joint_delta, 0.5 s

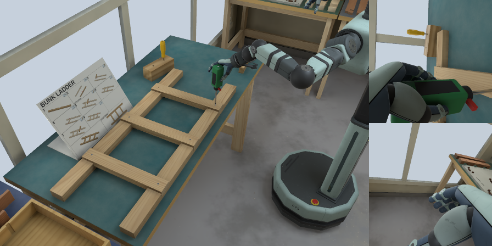R joints 137 89 50 92 52 -3 -51, 504 -481 236, 19 42 -89, 91 -42 0, 78, tips 12 -6 104, 18 84 105, 3 84 106, -10 85 103. L joints 144 91 43 108 54 23 -106, 483 497 218, 17 45 -88, -96 26 -6, 36, tips 12 -20 105, 21 -69 106, 3 -69 107, -12 -94 101. Torso joints 811. Base. Camera -271 1571 1102, 50 -55 -67, -74 -67 0

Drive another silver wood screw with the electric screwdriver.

R500499500500500500501500t500499500i500500500r500500500 L498501497498496498496485t504463484i498518497m500514497r500501500
